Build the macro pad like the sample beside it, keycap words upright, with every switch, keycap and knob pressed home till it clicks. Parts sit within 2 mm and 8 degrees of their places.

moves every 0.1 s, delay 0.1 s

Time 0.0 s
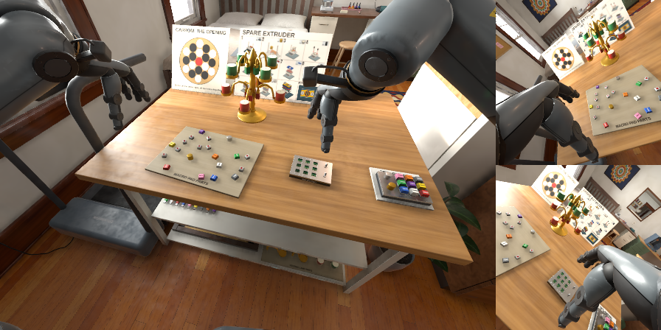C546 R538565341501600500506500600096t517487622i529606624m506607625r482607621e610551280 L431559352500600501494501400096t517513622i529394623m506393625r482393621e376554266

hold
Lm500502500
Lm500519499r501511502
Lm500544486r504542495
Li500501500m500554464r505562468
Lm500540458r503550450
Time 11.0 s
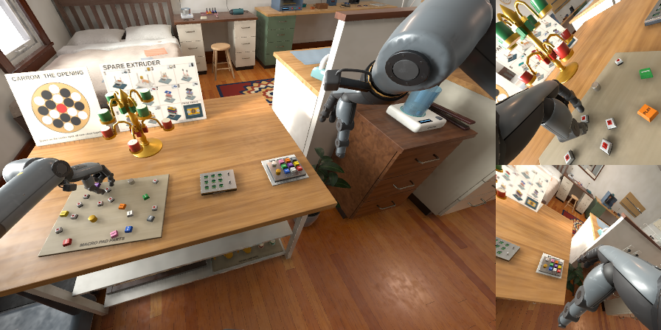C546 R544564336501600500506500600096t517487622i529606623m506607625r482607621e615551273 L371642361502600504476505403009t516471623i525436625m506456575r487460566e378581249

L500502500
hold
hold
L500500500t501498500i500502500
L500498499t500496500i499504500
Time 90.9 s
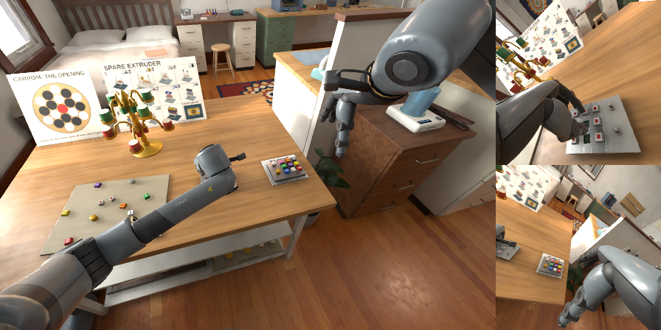C546 R544564337501600500506500600096t517487622i529606624m506607625r482607621e615551274 L465638371500600506553505415010t516472623i525436625m506456575r487460566e416604282

L500493501
L499487501i500497500
L492483497i500502499e491494501
L482482494500499500500i500503499
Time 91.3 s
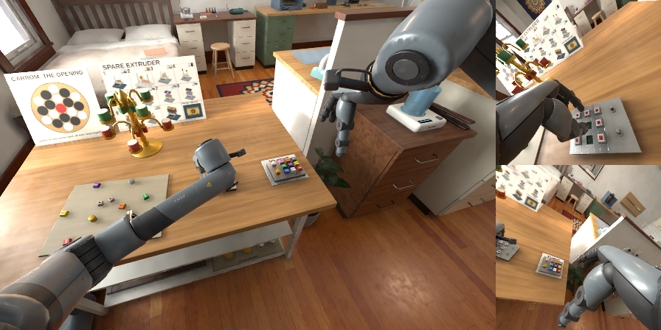C546 R544564337501600500506500600096t517487622i529606623m506607625r482607621e615550273 L463633370500600504553503415011t516472623i525433626m506456575r487460566e415603281

L469485491500498500500
L458488489500498500500
L453492487500497500500
L453495487500497500500e471494476
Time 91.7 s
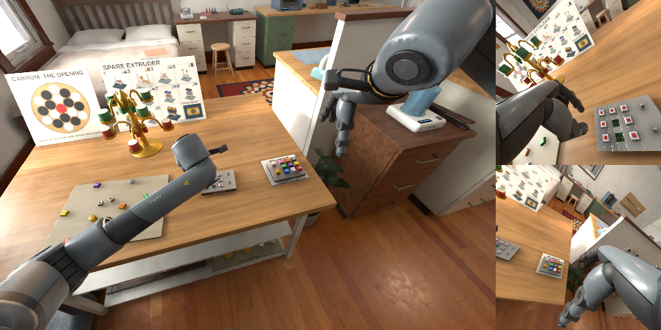C546 R544564337501600500506500600096t517487622i529606624m506607625r482607621e615551273 L447627365501600504556503417010t516472623i525435625m506456575r487460566e404601274

L453497487500497501500e471492475
L453498487500497501500e474491473
L453500487500497500500e476491472
L452501487500497500500
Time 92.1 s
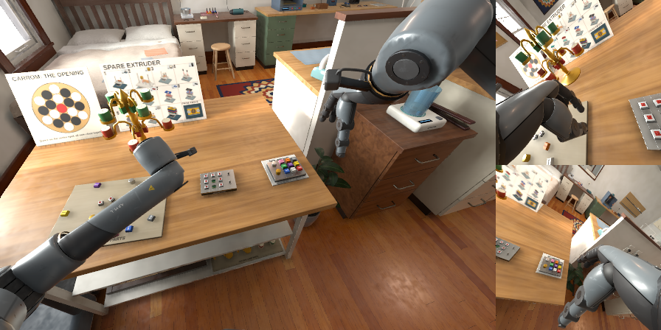C546 R544564337501600500506500600096t517487622i529606623m506607625r482607621e615551273 L426627360500600505559504419010t516472623i525435625m506456575r487460566e392597262

L453501486500497501500
L452502486500497501500
L453503487500497501500
L453504487500497501500
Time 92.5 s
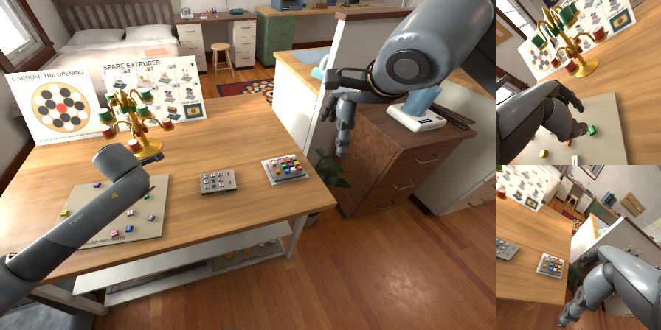C546 R544564337501600500506500600096t517487622i529606624m506607625r482607621e615550274 L405627354499600505562504422010t516472623i525435625m506456575r487460566e385593249

L453505487500497500500e488487474
L453506486500497501500e489486475
L454508486500497501500
L455510487
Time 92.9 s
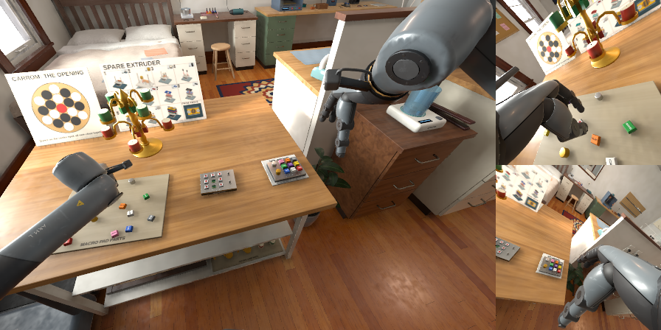C546 R544564337501600500506500600096t517487622i529606624m506607625r482607621e615551273 L385630348499600505566505425010t516472623i525435625m506456575r487460566e380588238

L463512490500498501500
L474514492500498501500
L487514496
L496511499
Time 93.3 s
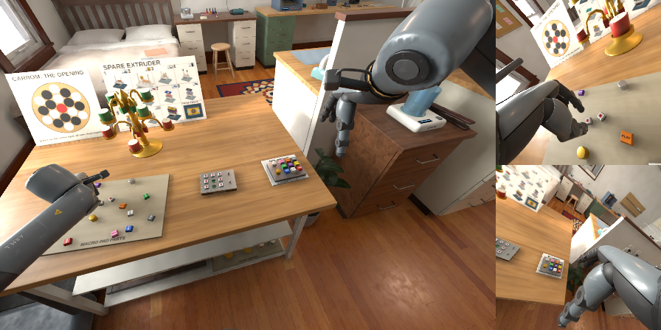C546 R544564337501600500506500600096t517487622i529606624m506607625r482607621e615551273 L373636344498600505567505426010t516472623i525435625m506456575r487460566e380588233

L500507500
hold
L501500500
hold
hold
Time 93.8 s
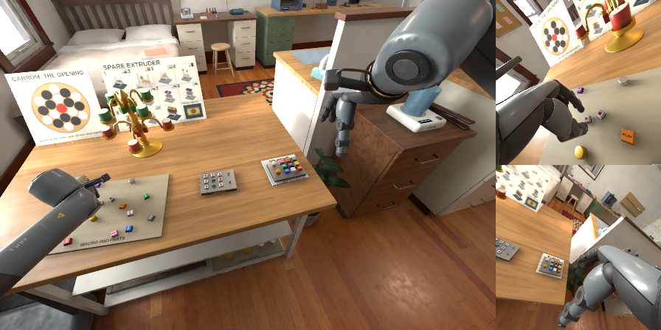C546 R544564337501600500506500600096t517487622i529606623m506607625r482607621e615551273 L373638344498600505567505426010t516472623i525435625m506456575r487460566e381589233

L499505502500501500500
L498509503500502500500
L498511502
L499510500
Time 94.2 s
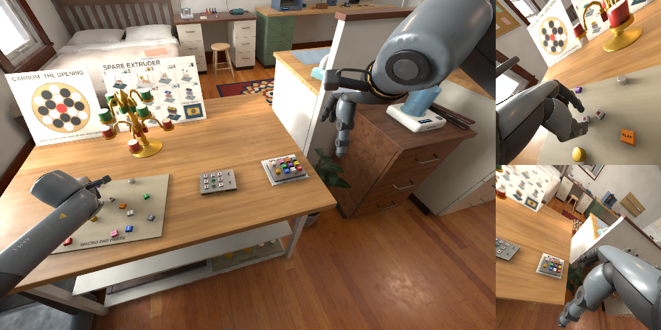C546 R544564337501600500506500600096t517487622i529606623m506607625r482607621e615551273 L372641345498600505566505425010t516472623i525435625m506456575r487460566e381589233

L500506500
hold
hold
L500501499
Lt501498500i500504500
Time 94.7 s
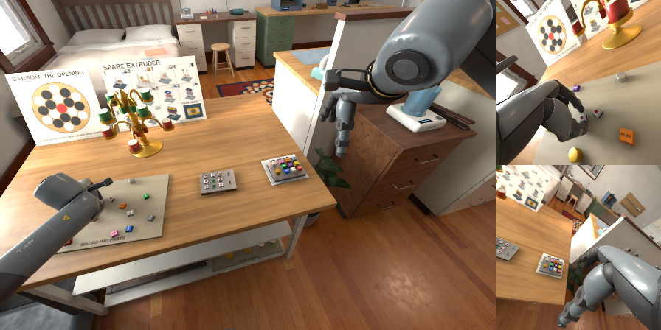C546 R544564337501600500506500600096t517487622i529606623m506607625r482607621e615551273 L372642345498600505566505425009t516472623i525435625m506456575r487460566e381590233

L500499500t500496500i499506499
L500498500t500496500i499507499
Lt500496500i499506500
Lt500496500
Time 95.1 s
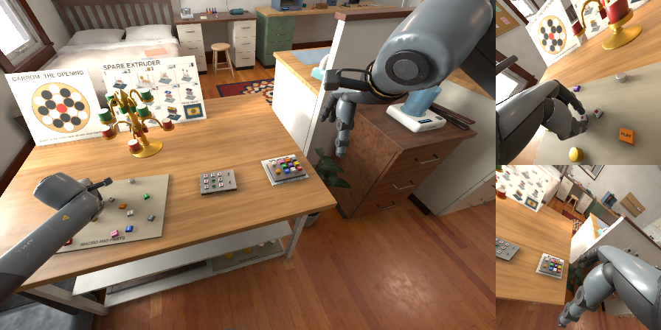C546 R544564337501600500506500600096t517487622i529606624m506607625r482607621e615551273 L372642345498600505566505425002t517468624i524442625m506456575r487460566e381590233

Lt500499500i500501500
Li500501499m500500499r500500499
Lt501499499m500500498
L500499500t501496499i500504499r500500498
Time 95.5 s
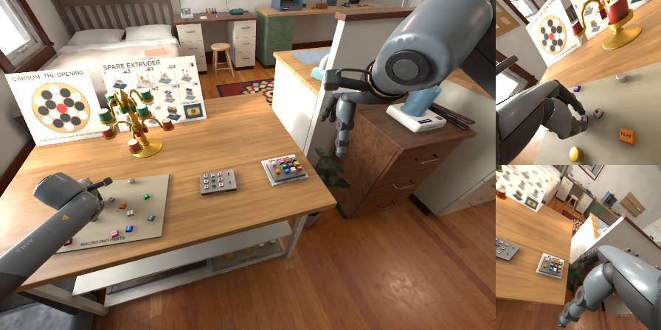C546 R544564337501600500506500600096t517487622i529606624m506607625r482607621e615551273 L372642345498600505566505425002t516468624i524443625m506456574r487460565e381590233

L500496500m500500498
L501493500
L505488501e496494502
L512484504500501500500
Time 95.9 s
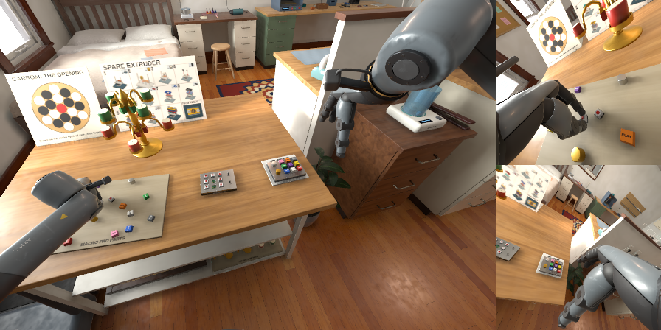C546 R544564337501600500506500600096t517487622i529606624m506607625r482607621e615550274 L373639345498600505566505425001t517467624i524443625m506456572r487460564e381589233

L526484507500502499500
L537485510500502499500
L544487512500502500500
L547490512500503500500
